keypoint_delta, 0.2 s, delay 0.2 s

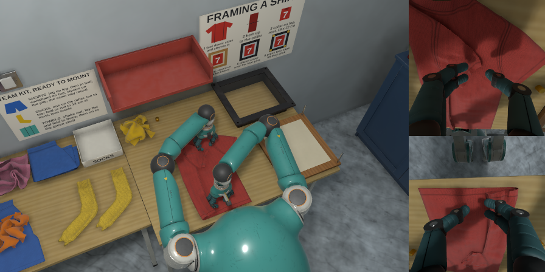R 82 1426 697, 1 100 -1, -91 1 -42, 26, tips 0 -22 145, 12 21 147, -12 21 147. L 21 1425 983, 0 100 -1, 92 0 40, 30, tips 0 24 145, 12 -23 147, -12 -23 146. Base. Camera 1491, 1 81 59, 100 -1 0

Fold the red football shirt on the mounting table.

R527478533504499502496499498t500499500i500500500m500500500 L480482487505500501497500497t500500500i500500500m500499500
